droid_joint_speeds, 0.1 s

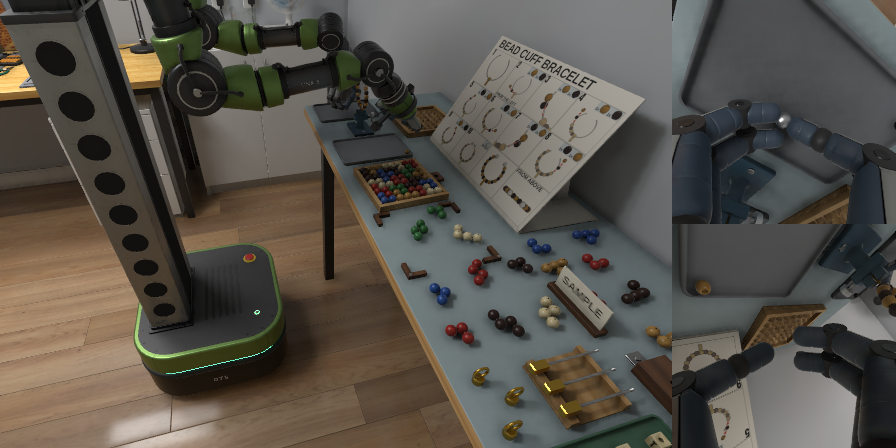R joints -1 2 96 3 -57 -105, 597 -118 886, 36 66 -65, -58 71 40, 15, tips 0 -16 129, 12 15 131, -12 15 130. L joints -15 4 91 -25 -69 -130, 523 135 818, -5 -7 -100, 86 50 -8, 3, tips 0 11 130, 12 -11 131, -12 -7 130. Torso joints 686. Base. Camera 190 -990 1308, 20 75 -63, 97 -26 0

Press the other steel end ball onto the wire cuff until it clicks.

[0.00, 0.00, 0.00, 0.00, 0.00, 0.00, 0.89, 0.000, 0.000, 0.000, 0.000, 0.000, 0.000, 0.000, 0.000, 0.000, -0.01, -0.02, -0.03, -0.02, 0.07, 0.04, 1.00, 0.000, 0.000, 0.000, 0.000, 0.000, 0.000, 0.000, 0.000, 0.000, 0.000, 0.000, 0.000, 0.00]
